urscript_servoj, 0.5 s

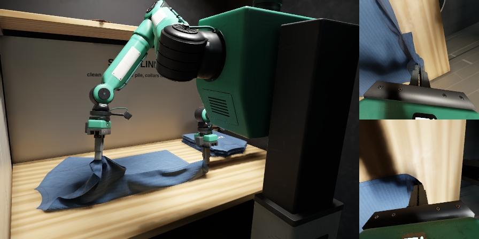R joints 66 27 -101 113 -110 80 -8, 382 -54 85, -16 -1 -99, -98 -12 16, 2. L joints 114 -15 142 130 82 33 -29, 334 413 188, -22 11 -97, -88 42 24, 4. Torso joints 766. Base. Camera -488 525 493, 87 -44 -21, -44 -90 4
servoj([1.1465, 0.4679, -1.7669, 1.9716, -1.9193, 1.3938, -0.1311]) # right
rq_move(249) # right
servoj([1.9982, -0.2651, 2.4790, 2.2703, 1.4229, 0.5673, -0.5004]) # left
rq_move(247) # left
set_torso([0.766])
set_base([0.000, 0.000, 0.0000])

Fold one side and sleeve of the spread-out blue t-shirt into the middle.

servoj([1.1003, 0.4714, -1.8188, 2.0239, -2.0729, 1.3678, -0.0427]) # right
rq_move(255) # right
servoj([1.9553, -0.1715, 2.5327, 2.3467, 1.7659, 0.5148, -0.8752]) # left
rq_move(241) # left
